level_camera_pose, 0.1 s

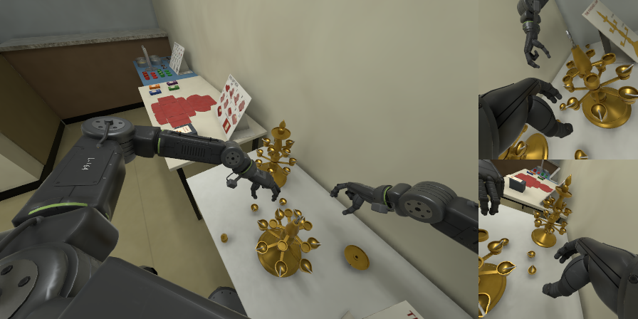R 328 471 261, -26 97 -3, -11 0 99, 50, tips 13 8 105, 20 70 105, 5 70 105, -9 34 56, -18 33 50. L 86 489 293, 9 99 -14, -99 10 10, 49, tips 12 -10 104, 20 -70 105, 5 -72 105, -9 -34 55, -18 -33 50. Base. Camera 1443, 0 72 70, 100 0 0
R582618315474597497489500599050t500500500i500500500m500500500r500500500l500500500 L521622323509599486401510510049t500500500i500500500m500500500r500500500l500500500 B500500500

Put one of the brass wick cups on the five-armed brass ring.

Rr500500499l501500499 L518628328508599493405510530049t500503500i499500500m500501500r500500501l501500500
